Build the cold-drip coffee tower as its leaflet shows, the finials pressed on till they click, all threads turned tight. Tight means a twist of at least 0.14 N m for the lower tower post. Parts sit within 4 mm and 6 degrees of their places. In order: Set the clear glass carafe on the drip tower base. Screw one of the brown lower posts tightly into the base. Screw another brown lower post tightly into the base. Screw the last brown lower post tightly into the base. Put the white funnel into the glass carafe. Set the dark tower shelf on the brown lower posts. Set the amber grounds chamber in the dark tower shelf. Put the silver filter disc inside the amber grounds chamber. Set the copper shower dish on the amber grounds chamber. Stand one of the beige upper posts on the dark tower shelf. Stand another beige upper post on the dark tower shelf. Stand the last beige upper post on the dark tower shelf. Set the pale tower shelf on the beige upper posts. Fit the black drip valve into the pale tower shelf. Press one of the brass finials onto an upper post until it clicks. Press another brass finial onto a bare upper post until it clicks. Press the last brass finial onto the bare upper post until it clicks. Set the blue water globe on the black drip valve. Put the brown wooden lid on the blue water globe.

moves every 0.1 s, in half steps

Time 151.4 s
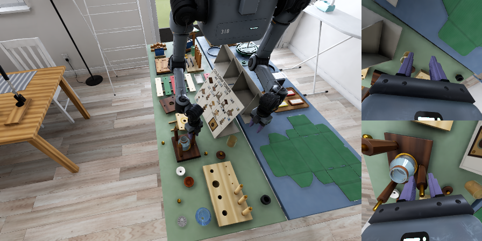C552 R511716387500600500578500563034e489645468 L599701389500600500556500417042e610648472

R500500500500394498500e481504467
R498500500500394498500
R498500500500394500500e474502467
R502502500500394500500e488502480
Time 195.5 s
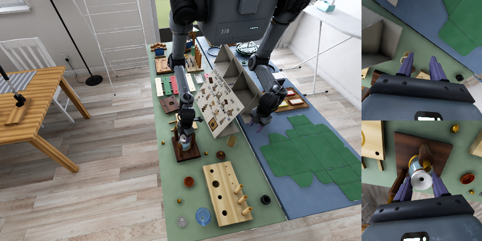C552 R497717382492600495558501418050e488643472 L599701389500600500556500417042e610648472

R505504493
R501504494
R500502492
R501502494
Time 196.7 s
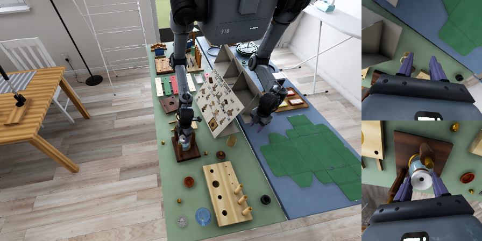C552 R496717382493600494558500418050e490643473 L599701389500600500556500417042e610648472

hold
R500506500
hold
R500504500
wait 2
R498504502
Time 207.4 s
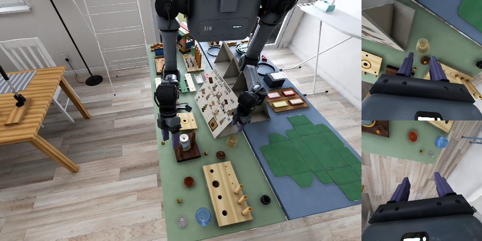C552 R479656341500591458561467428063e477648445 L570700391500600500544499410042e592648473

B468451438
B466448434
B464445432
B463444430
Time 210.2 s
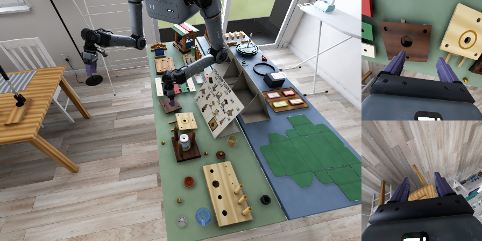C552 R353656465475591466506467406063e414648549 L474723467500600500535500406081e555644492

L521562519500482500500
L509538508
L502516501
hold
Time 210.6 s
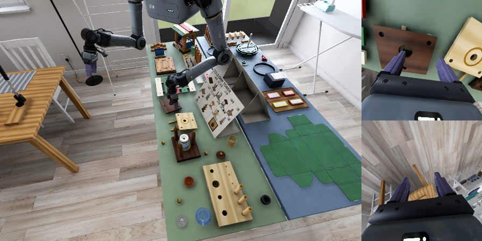C552 R353656465475591466506467406063e414648549 L477733470500600500542500409081e557643487

hold
L499508502500498500500
L499518502
L500530500
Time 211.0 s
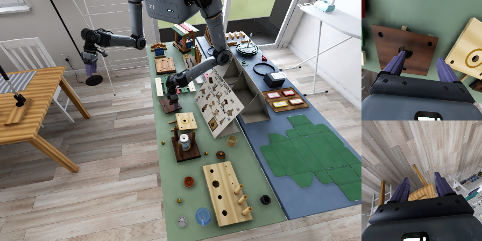C552 R353656465475591466506467406063e414648549 L477734470500600500543500410081e557643486

L500540500
L500534500
L498522499
L500510500
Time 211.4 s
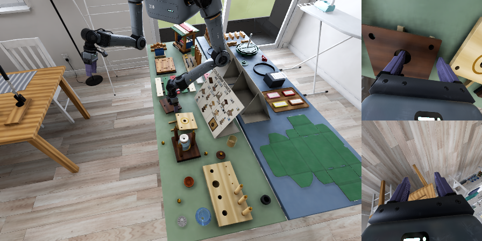C552 R353656465475591466506467406063e414648549 L477742470500600500543500410081e554644484

hold
hold
hold
L500500500499500502460
L500500500499500502460
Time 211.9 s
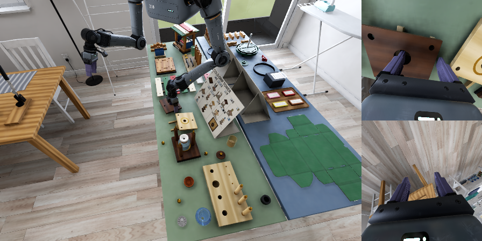C552 R353656465475591466506467406063e414648549 L477742470500600500543500410081e554644484

L500500500500500500460
hold
L500500500500500500460
L500500500500500500460
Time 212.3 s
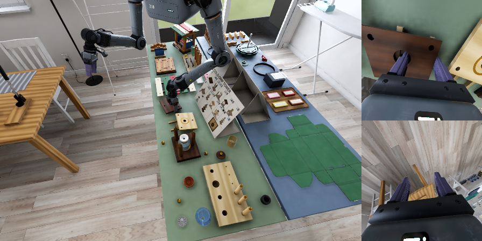C552 R353656465475591466506467406063e414648549 L477742470500600500543500410064e554644484

L500500500500500500490
L500500500500500500490
L500500500500500500490
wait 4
L500488500
L500472500
L499448502502496501500
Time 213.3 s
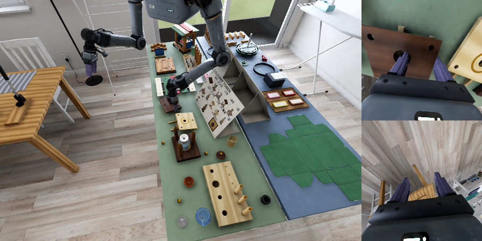C552 R353656465475591466506467406063e414648549 L477739470500600500543500410063e555643484

L500428500502490501500
L500418500500476500500
L498414499500462500500
L501412496501446498500
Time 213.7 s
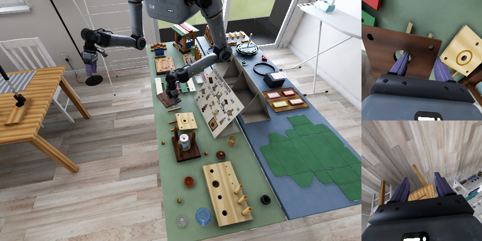C552 R353656465475591466506467406063e414648549 L477721470499600500558501419063e559642496

L502412489501432498500
L505414474498424499500
L510418456498418499500
L514432438500416500500
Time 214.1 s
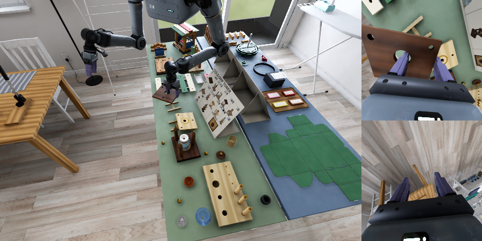C552 R353656465475591466506467406063e414648549 L478705466500600499590500456063e556641509

L516452424500418500500
L519474412500418500500
L520490403500416500500
L520500403498416499500
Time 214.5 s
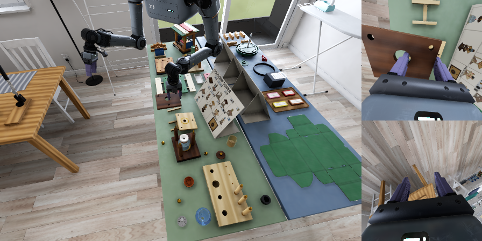C552 R353656465475591466506467406063e414648549 L483695446500600501596500527063e545644511

L521500402498418499500
L521500402498418499500
L520500403498418499500
L521500402498418499500
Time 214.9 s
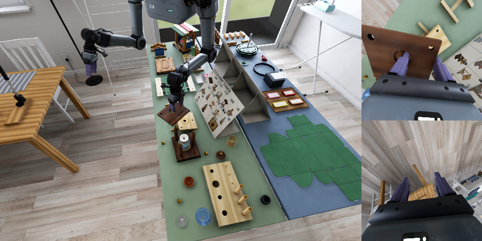C552 R353656465475591466506467406063e414648549 L487696424501600501560499580063e537648499

L521500402500418500500
L521500406498420499500
L519498412498426499500
L518498425498438499500
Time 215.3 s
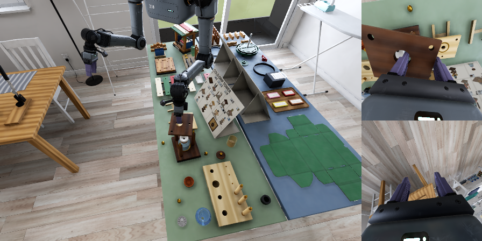C552 R353656465475591466506467406063e414648549 L492696404501600502503498600063e530649483

L511498443498452499500
L510502463498468499500
L504504479498482499500
L501512491
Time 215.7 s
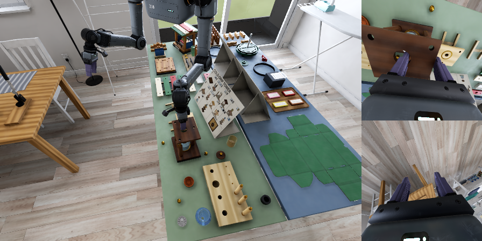C552 R353656465475591466506467406063e414648549 L494696394501600501476499597063e527648475

L499516497
L500512500499500502500
hold
hold
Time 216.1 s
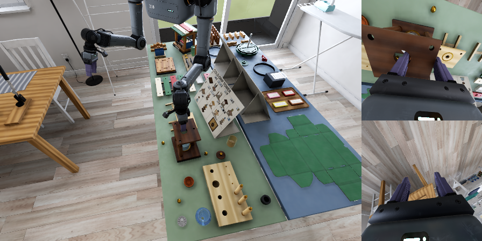C552 R353656465475591466506467406063e414648549 L494699394500600501475499597063e526648476

hold
L499502502
L499506502499500497500
L499510502
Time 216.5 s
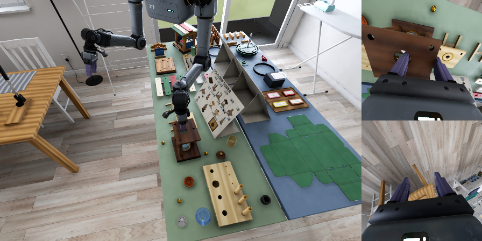C552 R353656465475591466506467406063e414648549 L494700394501600501475500597063e526648476

L499510502
L499510502
L500510500498500499500
L500510500
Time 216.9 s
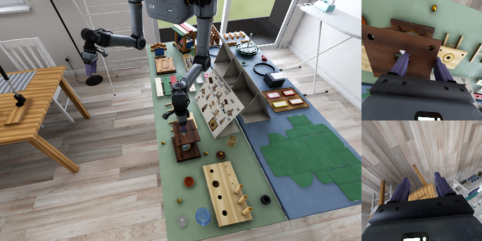C552 R353656465475591466506467406063e414648549 L494702394501600500475500597063e525648477

L500510500
L500510500
L500510500
L500510500
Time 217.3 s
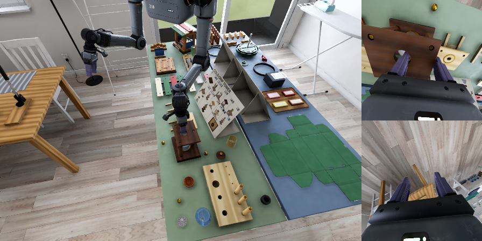C552 R353656465475591466506467406063e414648549 L494705395502600500475500597063e525648477

L500510500
L500510500
L500510500
L501510498
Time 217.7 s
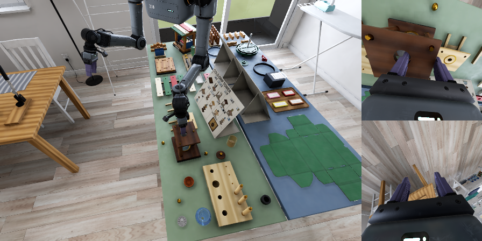C552 R353656465475591466506467406063e414648549 L494707395502600500475500597063e524648478

L500510500
L500508500
L500506500
hold
